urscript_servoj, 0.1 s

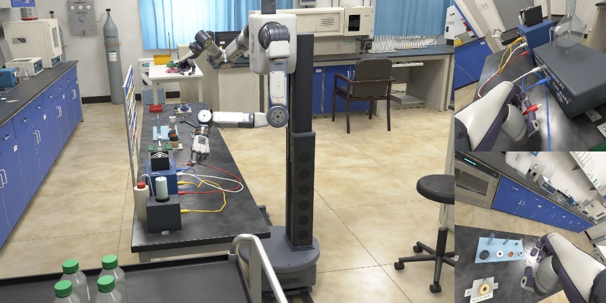R joints 31 54 -29 138 32 -115 78, 436 -288 334, 0 0 -100, 84 -55 0, 12, tips 17 28 107, 18 66 108, 6 44 74, -10 40 66, -21 39 60. L joints -1 14 -13 96 -28 -84 113, 479 332 40, 35 0 -94, 0 -100 0, 1, tips 19 -34 106, 18 -57 108, 6 -45 63, -10 -43 56, -22 -42 51. Torso joints 907. Base. Camera 584 2206 725, -13 -94 -32, -99 15 -3
servoj([0.5495, 0.9341, -0.5142, 2.4161, 0.5650, -2.0076, 1.3563]) # right
rq_move(222) # right
set_thumb([0.017, 0.028, 0.107]) # right
set_index([0.018, 0.066, 0.108]) # right
set_middle([0.006, 0.044, 0.074]) # right
set_ring([-0.010, 0.040, 0.066]) # right
set_little([-0.021, 0.039, 0.060]) # right
servoj([-0.0141, 0.2382, -0.2278, 1.6745, -0.4868, -1.4696, 1.9664]) # left
rq_move(252) # left
set_thumb([0.019, -0.034, 0.106]) # left
set_index([0.018, -0.057, 0.108]) # left
set_middle([0.006, -0.045, 0.063]) # left
set_ring([-0.010, -0.043, 0.056]) # left
set_little([-0.022, -0.042, 0.051]) # left
set_torso([0.907])
set_base([0.000, 0.000, 0.0000])

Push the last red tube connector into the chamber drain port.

servoj([0.5506, 0.9328, -0.5155, 2.4150, 0.5643, -2.0082, 1.3559]) # right
set_middle([0.007, 0.044, 0.074]) # right
set_ring([-0.010, 0.040, 0.065]) # right
set_little([-0.021, 0.039, 0.059]) # right
servoj([0.0356, 0.2442, -0.2339, 1.6281, -0.4598, -1.4469, 1.9195]) # left
rq_move(254) # left
set_thumb([0.020, -0.040, 0.103]) # left
set_index([0.020, -0.051, 0.105]) # left
set_middle([0.006, -0.044, 0.063]) # left
set_ring([-0.011, -0.043, 0.056]) # left
set_little([-0.021, -0.041, 0.051]) # left
set_base([0.000, 0.000, -0.0001])
